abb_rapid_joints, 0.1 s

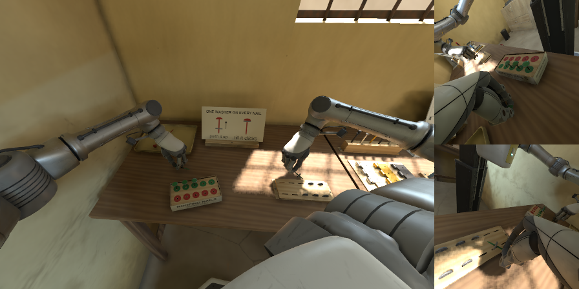R joints -37 79 31 119 121 -86 -71, 278 -512 883, -17 2 -98, 8 100 0, 0, tips 19 45 122, 20 57 123, 7 48 69, -11 46 61. L joints 83 10 -72 64 116 -78 -80, 573 -158 865, 2 0 -100, 81 59 2, 2, tips 17 -39 134, 25 -58 135, 6 -56 135, -11 -46 60. Torso joints 683. Base. Head -34 43. Camera 122 -51 1386, 60 -41 -68, -57 -82 0
T_ROB_R: MoveAbsJ [-37.3,79.4,30.8,118.7,121.2,-86.1,-71.5], vmax, fine, tool0;
T_ROB_R: g_MoveTo 0.0;
T_ROB_R: Set_thumb [18.8,45.3,122.3];
T_ROB_R: Set_index [19.9,56.5,123.2];
T_ROB_R: Set_middle [7.0,48.3,69.2];
T_ROB_R: Set_ring [-11.4,46.0,61.4];
T_ROB_L: MoveAbsJ [82.8,10.1,-72.2,64.3,116.4,-78.3,-79.8], vmax, fine, tool0;
T_ROB_L: g_MoveTo 1.9;
T_ROB_L: Set_thumb [16.7,-39.0,133.8];
T_ROB_L: Set_index [25.3,-58.0,135.1];
T_ROB_L: Set_middle [6.3,-56.3,135.0];
T_ROB_L: Set_ring [-10.7,-46.2,60.1];
Set_torso [682.6];
Set_base [0.0,0.0,0.0];
Set_head [-34.5,43.0];

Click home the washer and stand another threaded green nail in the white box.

T_ROB_R: MoveAbsJ [-25.6,84.1,18.7,121.7,121.4,-81.2,-67.7], vmax, fine, tool0;
T_ROB_R: Set_thumb [18.7,51.0,119.7];
T_ROB_R: Set_index [20.2,54.2,122.3];
T_ROB_R: Set_middle [7.0,48.4,69.1];
T_ROB_R: Set_ring [-11.0,45.6,61.9];
T_ROB_L: MoveAbsJ [86.8,13.5,-75.8,76.0,113.3,-73.5,-76.0], vmax, fine, tool0;
T_ROB_L: g_MoveTo 0.0;
T_ROB_L: Set_thumb [15.7,-56.5,127.3];
T_ROB_L: Set_index [23.3,-49.1,131.4];
T_ROB_L: Set_middle [5.8,-48.2,130.9];
T_ROB_L: Set_ring [-10.6,-45.4,60.7];
